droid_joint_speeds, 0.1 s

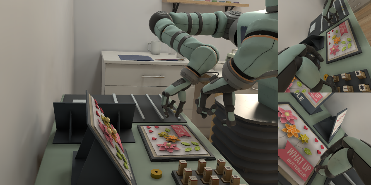R joints 101 21 -91 114 81 -106 149, 403 75 854, 0 1 -100, 100 8 0, 9, tips 13 24 104, 12 54 106, 6 36 63. L joints 62 114 -67 119 150 -51 -47, 398 360 935, 0 0 -100, -47 88 0, 25, tips 13 -13 91, 13 -65 92, 6 -36 63. Torso joints 195. Base. Camera 658 920 1152, -17 -95 -26, -99 16 5

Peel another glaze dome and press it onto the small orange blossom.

[-0.02, 0.50, -0.19, 0.72, -0.03, -0.15, 0.44, 0.89, 0.000, 0.000, 0.000, 0.000, 0.000, 0.000, 0.000, 0.000, 0.000, 0.00, 0.00, 0.00, 0.00, 0.00, 0.00, 0.00, 0.68, 0.000, 0.000, 0.000, 0.000, 0.000, 0.000, 0.000, 0.000, 0.000, 0.000, 0.000, 0.000, 0.00]
